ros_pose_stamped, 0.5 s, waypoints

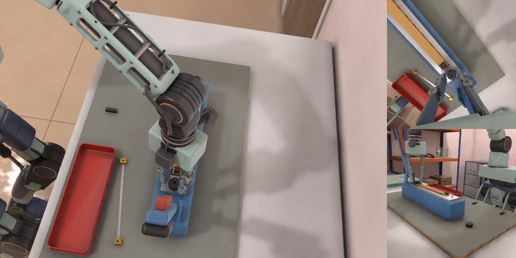R 591 -130 129, 0 1 -100, 90 -43 -1, 31. Base. Camera 635 -595 988, -2 58 -82, 99 14 7
pose: {position: {x: 0.5914, y: -0.1300, z: 0.1293}, orientation: {x: -0.845, y: -0.534, z: -0.001, w: 0.006}}
gripper: {position: 0.0314}
base: {forward: 0.0000, left: 0.0000, turn_left: 0.000}

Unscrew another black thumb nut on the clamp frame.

pose: {position: {x: 0.5924, y: -0.1296, z: 0.1277}, orientation: {x: -0.950, y: -0.312, z: -0.001, w: 0.004}}
base: {forward: -0.0002, left: 0.0000, turn_left: 0.000}
